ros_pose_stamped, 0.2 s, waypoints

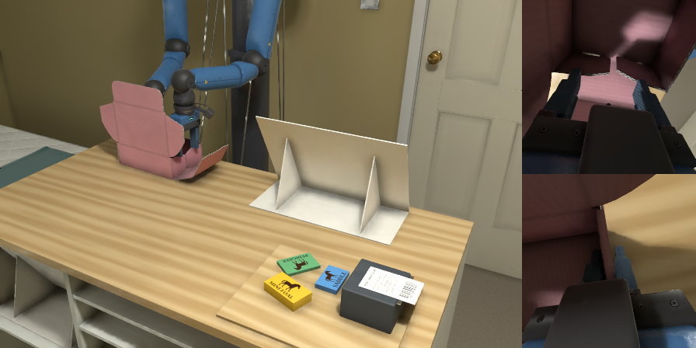R 489 -119 37, 57 -10 -82, -2 -99 11, 18. L 473 122 86, 2 0 -100, -100 2 -2, 74. Base. Camera 1669 1103 737, -78 -45 -44, -51 86 0
right_pose: {position: {x: 0.4893, y: -0.1185, z: 0.0369}, orientation: {x: 0.953, y: 0.006, z: 0.299, w: 0.054}}
right_gripper: {position: 0.0183}
left_pose: {position: {x: 0.4728, y: 0.1222, z: 0.0859}, orientation: {x: -0.702, y: 0.713, z: -0.007, w: 0.004}}
left_gripper: {position: 0.0735}
base: {forward: 0.0000, left: 0.0000, turn_left: 0.000}

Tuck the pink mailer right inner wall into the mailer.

right_pose: {position: {x: 0.4906, y: -0.1175, z: 0.0188}, orientation: {x: 0.954, y: 0.004, z: 0.293, w: 0.063}}
right_gripper: {position: 0.0163}
left_pose: {position: {x: 0.4716, y: 0.1234, z: 0.0757}, orientation: {x: -0.702, y: 0.712, z: 0.000, w: 0.001}}
left_gripper: {position: 0.0737}
base: {forward: 0.0000, left: -0.0001, turn_left: -0.001}
